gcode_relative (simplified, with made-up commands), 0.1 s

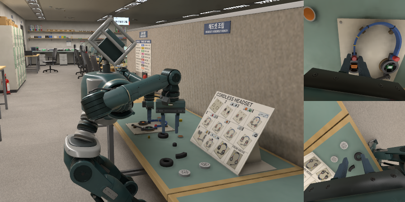R 198 -452 182, 0 0 -100, -94 35 0, 39. L 326 214 41, 0 0 -100, -20 -98 0, 22. Base. Camera -196 -1419 517, 31 93 -21, 95 -31 0

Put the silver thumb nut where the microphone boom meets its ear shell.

T2 G91 G1 X-0.1 Y-0.1 Z5.9 A0.0 B0.0 C0.0 S28.9
